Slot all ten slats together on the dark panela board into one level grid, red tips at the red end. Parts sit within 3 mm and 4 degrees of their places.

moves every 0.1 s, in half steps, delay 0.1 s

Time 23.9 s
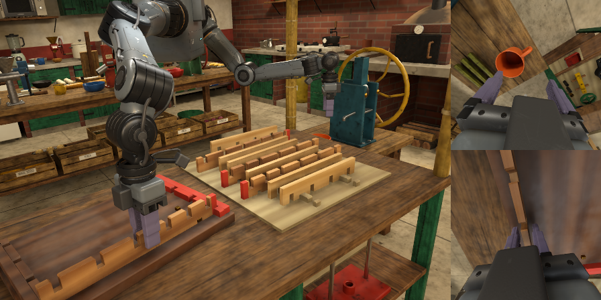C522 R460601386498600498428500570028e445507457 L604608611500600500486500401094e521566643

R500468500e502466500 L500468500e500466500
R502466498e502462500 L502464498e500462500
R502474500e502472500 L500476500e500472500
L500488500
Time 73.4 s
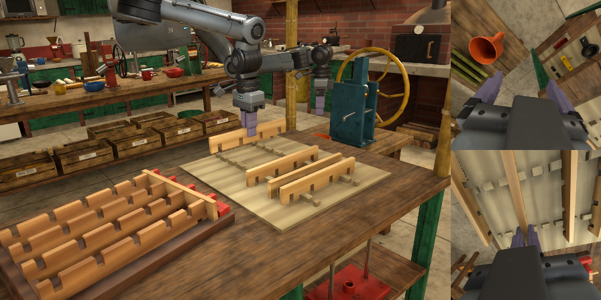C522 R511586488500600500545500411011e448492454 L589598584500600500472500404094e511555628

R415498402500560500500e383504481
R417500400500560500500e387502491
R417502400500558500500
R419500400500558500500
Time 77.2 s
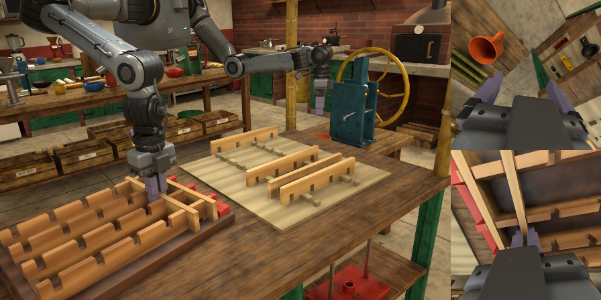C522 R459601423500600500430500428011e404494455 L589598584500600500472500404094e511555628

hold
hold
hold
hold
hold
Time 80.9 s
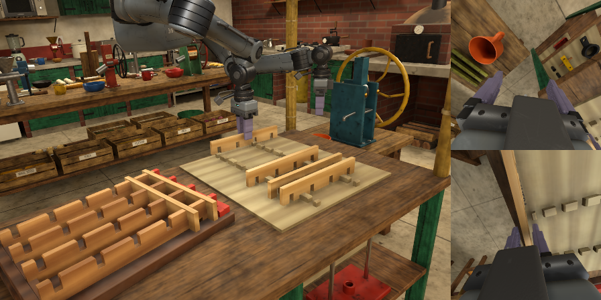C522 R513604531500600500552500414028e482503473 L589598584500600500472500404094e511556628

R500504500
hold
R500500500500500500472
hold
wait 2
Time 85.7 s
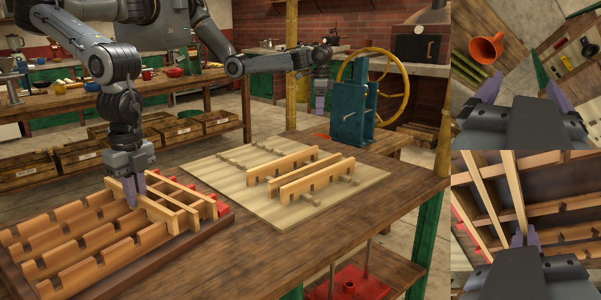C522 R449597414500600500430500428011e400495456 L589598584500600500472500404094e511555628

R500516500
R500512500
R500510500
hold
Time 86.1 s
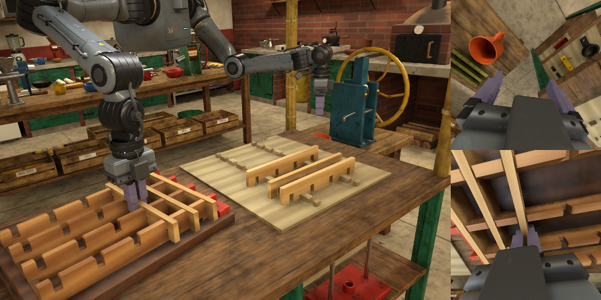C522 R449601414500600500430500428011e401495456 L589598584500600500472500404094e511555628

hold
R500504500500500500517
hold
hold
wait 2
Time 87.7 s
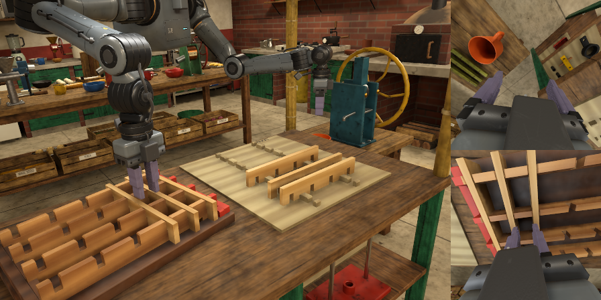C522 R459591421500600500439500421028e403494455 L589598584500600500472500404094e511555628

R599496566500450500500
R601500568500450500500
R601500568500452500500e581490486 Le500498500
R601500566502452500500
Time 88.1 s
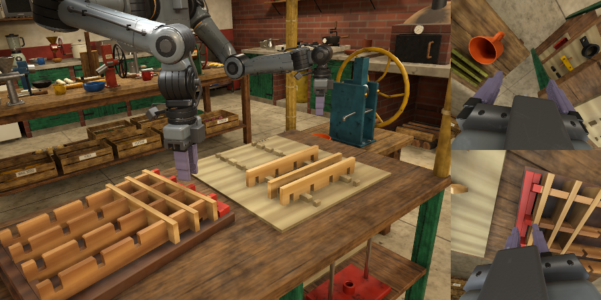C522 R482590436500600500473500404028e419493452 L589598584500600500472500404094e511555628

R601498564500450500500
R597502566500452500500
R601500568502452500500
R601500568502450500500
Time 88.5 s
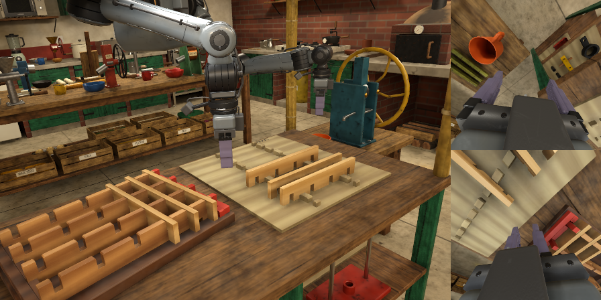C522 R504590450500600500510500401028e440491453 L589598584500600500472500404094e511555628

R601500566500450498500e601492521
R599504566500452500500e604492531 Le500500500
R595510564500456500500e602496535
R587514556500464500500
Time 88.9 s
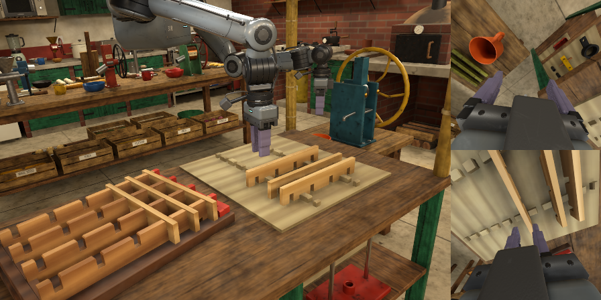C522 R526591465500600500547500412028e463490460 L589598584500600500472500404094e511555628

R562522539500478498500
R535528524500490498500
R512518509
R502506502500500500500
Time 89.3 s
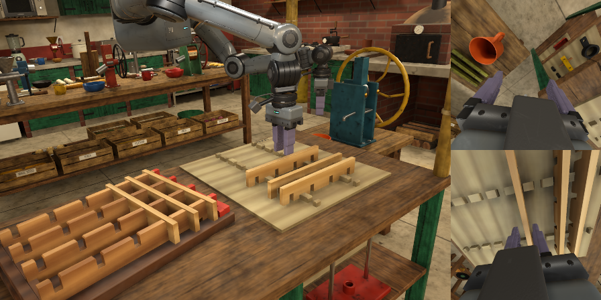C522 R538595473500600500559500420028e473493465 L589598584500600500472500404094e511555628

hold
hold
hold
hold
hold
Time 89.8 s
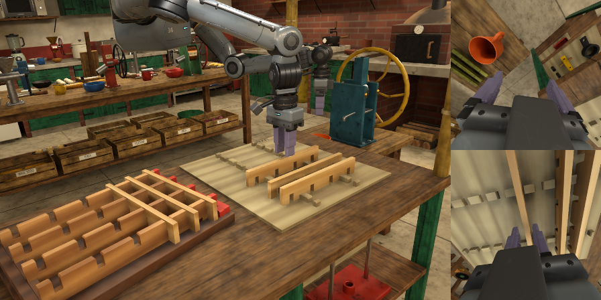C522 R538596473500600500559500419028e473493465 L589598584500600500472500404094e511555628

R500500498
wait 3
R498522500
R498544502
R500544502
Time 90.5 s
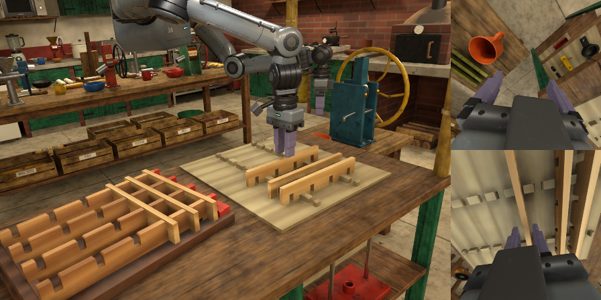C522 R538599473500600500559500419028e474495466 L589598584500600500472500404094e511555628

R502530500
R502514500
R500504500
hold
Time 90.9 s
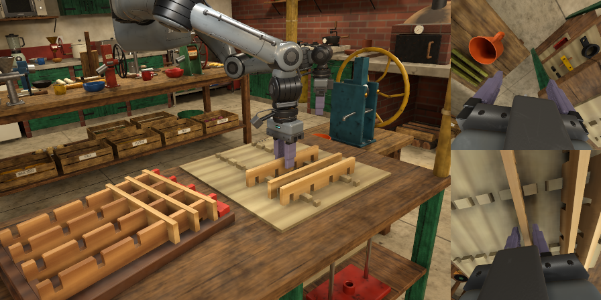C522 R538605473500600500559500419028e475498466 L589598584500600500472500404094e511555628

R498500500500500500472
hold
hold
hold
hold
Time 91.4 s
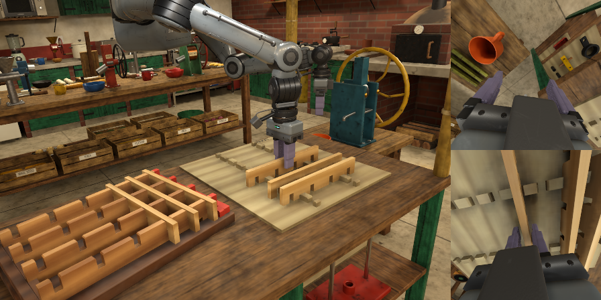C522 R538605473500600500559500419012e475498466 L589598584500600500472500404094e511555628

hold
hold
hold
R500474500
R498444498
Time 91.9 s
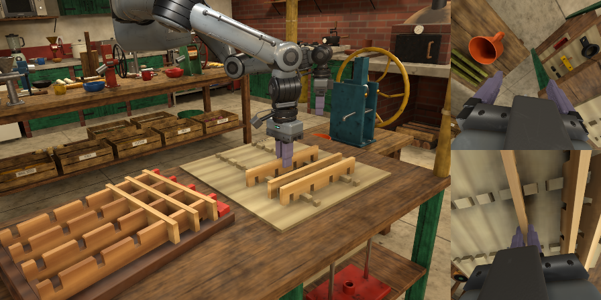C522 R538603473500600500559500419011e474497466 L589598584500600500472500404094e511555628

R487422487500502500500
R465416474500506500500e453454472 Le500502500
R434442453500520500500e424466461
R407476434500534502500
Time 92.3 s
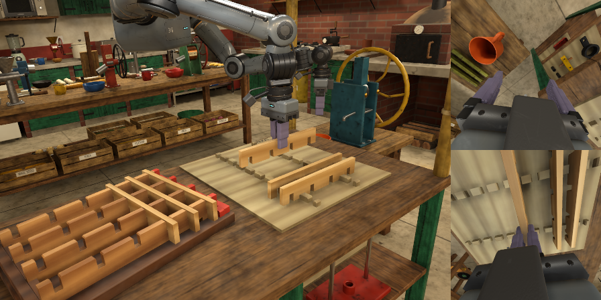C522 R530587467501600500553499415011e463488459 L589598584500600500472500404094e511555628

R393494427500542502500
R395498427500546500500
R397500427500546500500
R395500427500546500500
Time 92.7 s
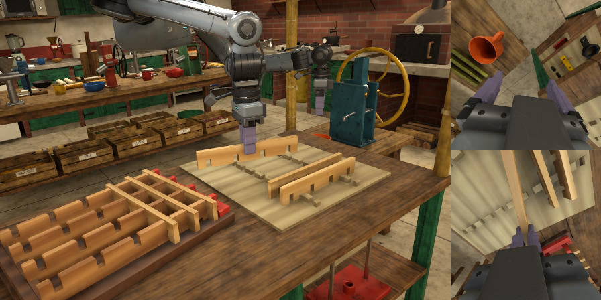C522 R507586451500600500522500402011e439490452 L589598584500600500472500404094e511555628

R395500427500546500500
R395500427500546500500
R394500425500546500500
R394500425500546500500
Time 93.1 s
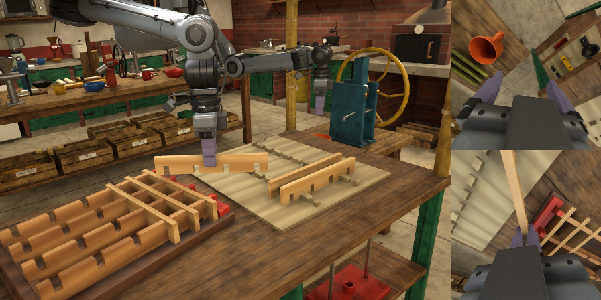C522 R483586434500600500486500401011e417492452 L589598584500600500472500404094e511555628

R397500427500546502500e431512513
R399500427500546502500e439514515
R397500427500546500500e445514519
R395500427500546500500e453510516
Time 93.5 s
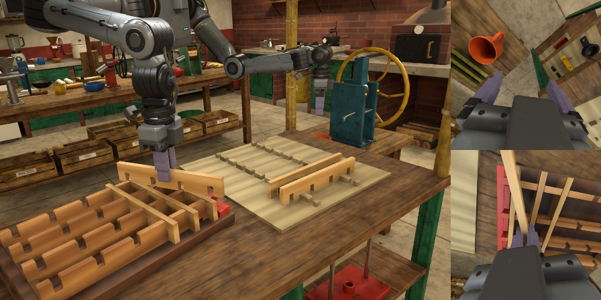C522 R460586418500600500452500412011e402495456 L589598584500600500472500404094e511556628

R399500428500540500500e465506514
R405502432498534502500e478498507
R428502447498522502500e490494504
R450502464
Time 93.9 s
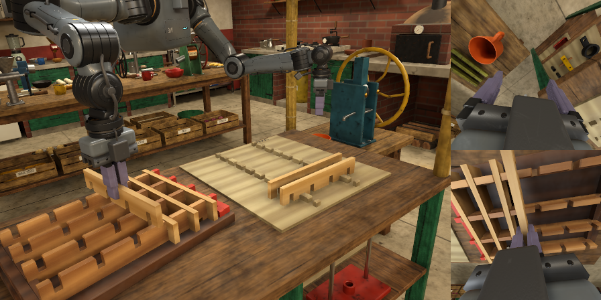C522 R439586403500600500431500428011e397495457 L589598584500600500472500404094e511555628

R477500483500502500500
R494500494
hold
hold
hold
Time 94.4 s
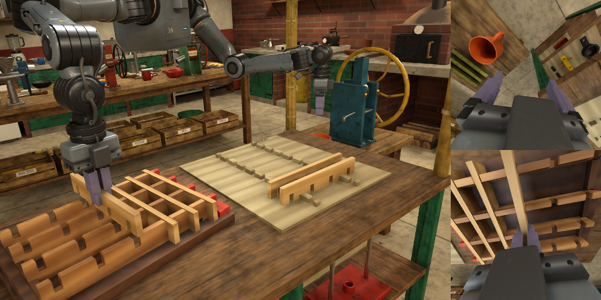C522 R436587401500600500430500428011e397495457 L589598584500600500472500404094e511555628

hold
R502512500
R504524502498500498500
R502530502
R500530500
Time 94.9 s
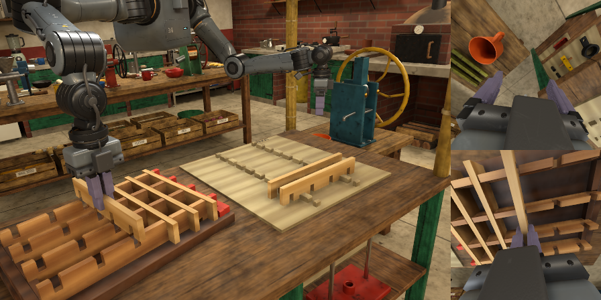C522 R437591401500600499430500428011e397495457 L589598584500600500472500404094e511555628

R500526500
R500522500
R500522500
R500522500
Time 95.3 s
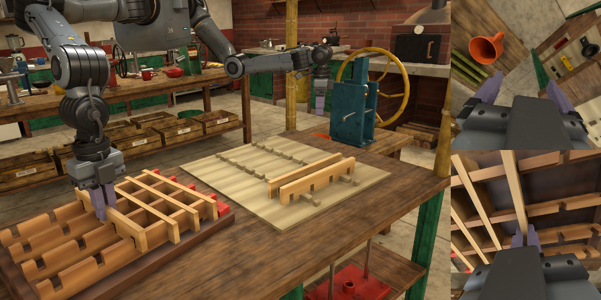C522 R437597401501600499430500428011e399495457 L589598584500600500472500404094e511555628

R500520500
R500516500
R500512500
R500510500
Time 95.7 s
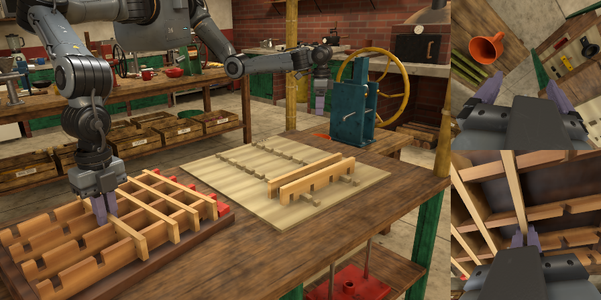C522 R437601401501600499430500428011e401495456 L589598584500600500472500404094e511555628

hold
hold
R500502500500500500500
hold
R500504500500500500517
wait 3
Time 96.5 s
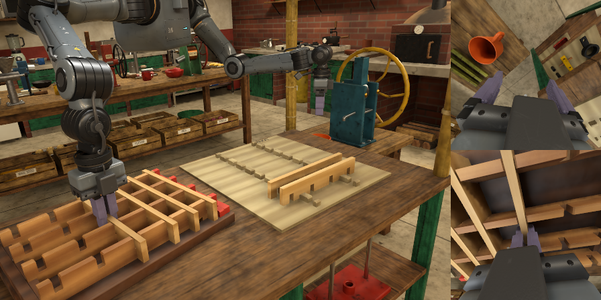C522 R437601401500600500430500428011e402495456 L589598584500600500472500404094e511555628

hold
hold
hold
hold
R500474500
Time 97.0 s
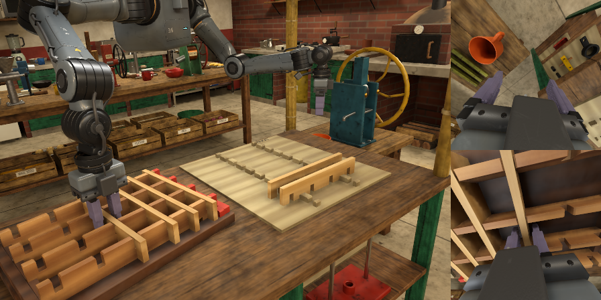C522 R437601401500600500430500428028e402495456 L589598584500600500472500404094e511555628

R508450504500496500500
R541448520500480500500
R580460538500462502500
R604476549500448502500
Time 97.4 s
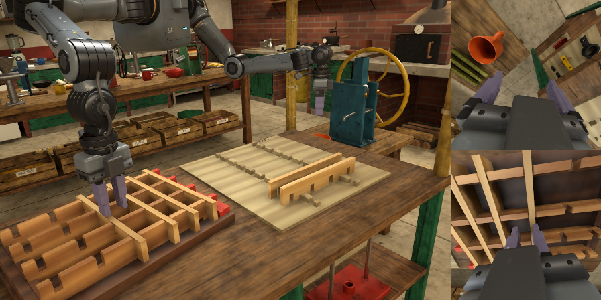C522 R446591405500600499442500418028e400494456 L589598584500600500472500404094e511555628

R613490553502438500500
R613498555502432500500
R613500555500432500500
R615500555500432500500
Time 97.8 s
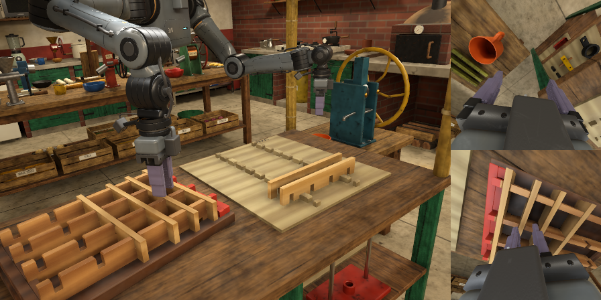C522 R471590418500600500489500401028e413493453 L589598584500600500472500404094e511555628

R615500555500434500500e580492488
R613500553500434500500
R613498553500434500500
R613502555502442500500
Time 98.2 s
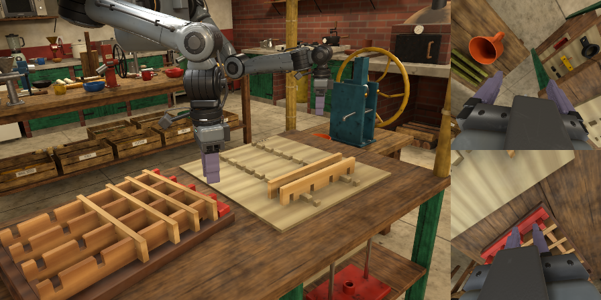C522 R496590430500600500539500408028e432492452 L589598584500600500472500404094e511555628

R613500555502452500500
R611500553500472500500
R613500553e603496529
R613500553
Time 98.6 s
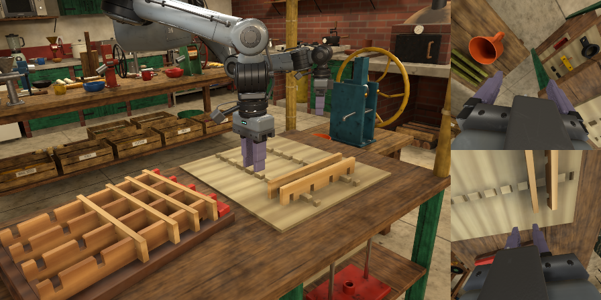C522 R521590442499600500560501420028e455492456 L589598584500600500472500404094e511556628

R613500553
R609510553
R600516550
R572524535
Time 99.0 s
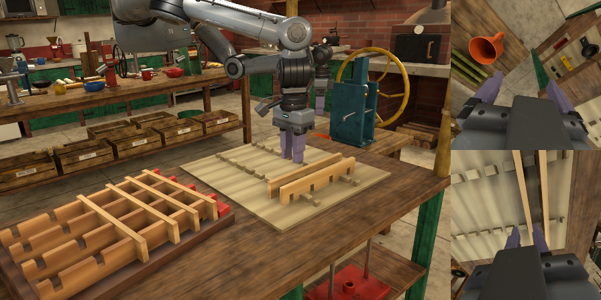C522 R545592454499600500559501419028e479495469 L589598584500600500472500404094e511556628

R541528518
R514518507
hold
R502500498
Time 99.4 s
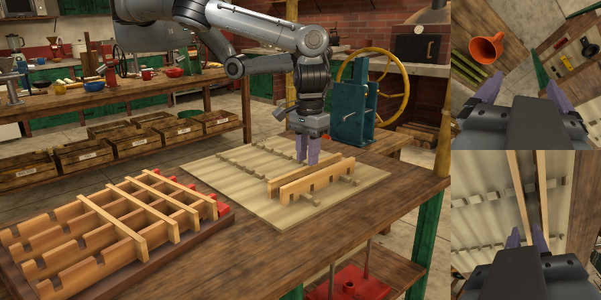C522 R550596457499600500559501419028e484498474 L589598584500600500472500404094e511556628

hold
R500500500
R498504500
R500522500500500498500
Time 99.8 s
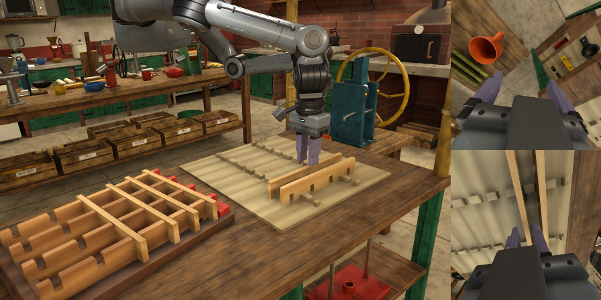C522 R550596456500600500559500419028e485498474 L589598584500600500472500404094e511556628

R500542500
R500544500
R500532500
R500514500
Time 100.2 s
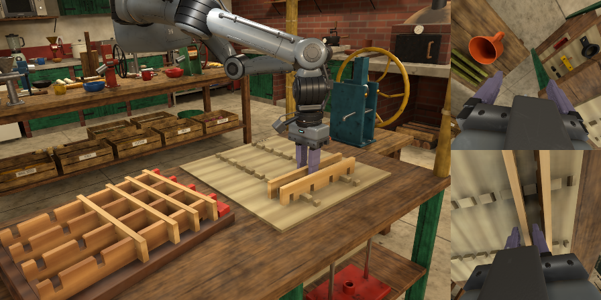C522 R550604456500600500559500419028e486504476 L589598584500600500472500404094e511556628

hold
R500500500
R500500500500500500472
hold
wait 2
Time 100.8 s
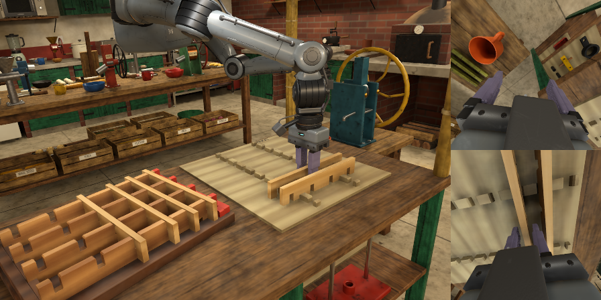C522 R550605456500600500559500419028e486504476 L589598584500600500472500404094e511556628

hold
hold
hold
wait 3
R500476500
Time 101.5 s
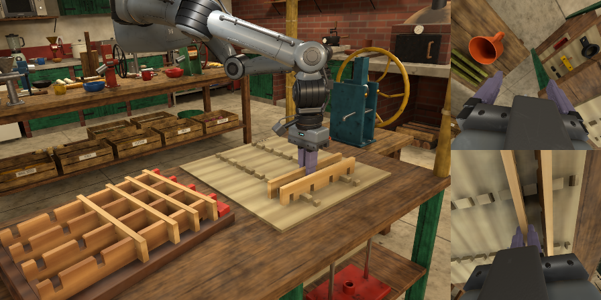C522 R550605456500600500559500419011e486504476 L589598584500600500472500404094e511556628

R498450498
R490424490500502500500e477448473
R471414483500506502500
R438438467500524502500
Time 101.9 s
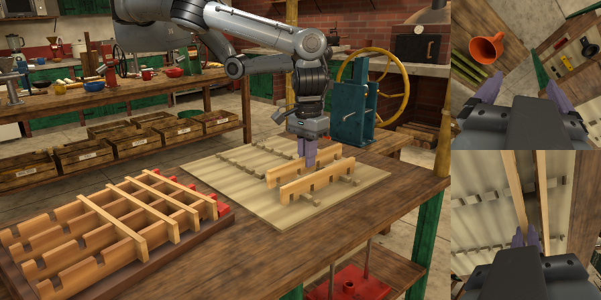C522 R549592455501600500558500419011e480494470 L589598584500600500472500404094e511555628

R406474450500544500500
R389492443500556500500
R391496443502558500500
R393498443502558500500
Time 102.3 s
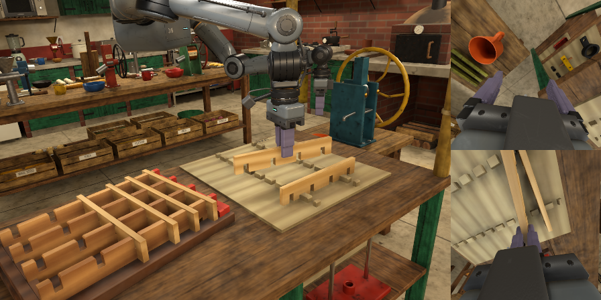C522 R528586444500600499527499404011e458492457 L589598584500600500472500404094e511555628

R393500443500560500500
R393502443500560500500
R393500443500558502500
R393500443500558502500
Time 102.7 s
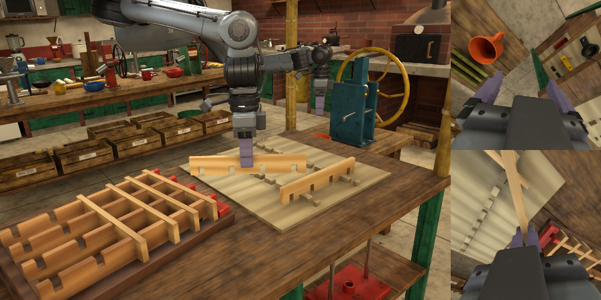C522 R504586431500600500482500402011e436493452 L589598584500600500472500404094e511555628

R393500443500558500500
R391500443500558500500
R391500443500554500500
R393500443500536500500
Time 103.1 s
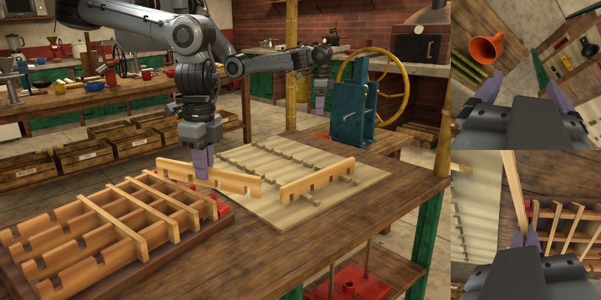C522 R480586419500600500441500419011e418493452 L589598584500600500472500404094e511555628

R393500443500518500500
R393500443
R393500443500502500500
R393498443
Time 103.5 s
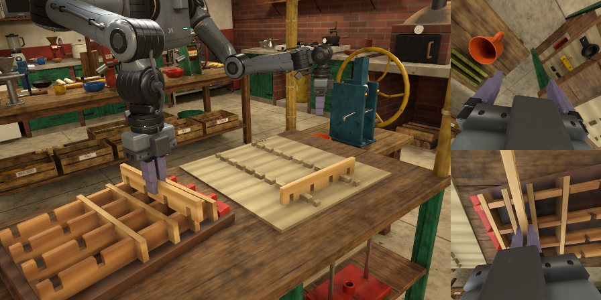C522 R456586406500600500431500428011e406493454 L589598584500600500472500404094e511555628

R393500443
R399500444
R406500448
R426502459
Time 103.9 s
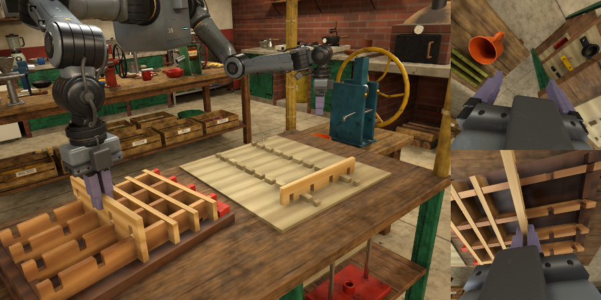C522 R433586393501600500430501428011e403493455 L589598584500600500472500404094e511555628

R451502472
R477502487
hold
hold
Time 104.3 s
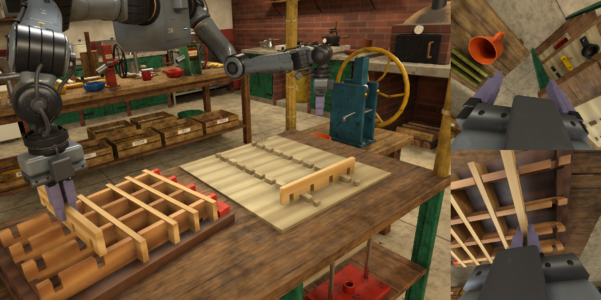C522 R424587388500600500431500428011e404493455 L589598584500600500472500404094e511555628

hold
R502510500
R502524500
R502530500
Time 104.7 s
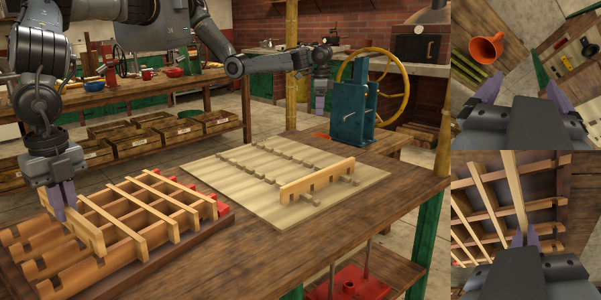C522 R424588388500600500430500428011e405494455 L589598584500600500472500404094e511555628

R500530500
R498526500
R498522500
R500520500
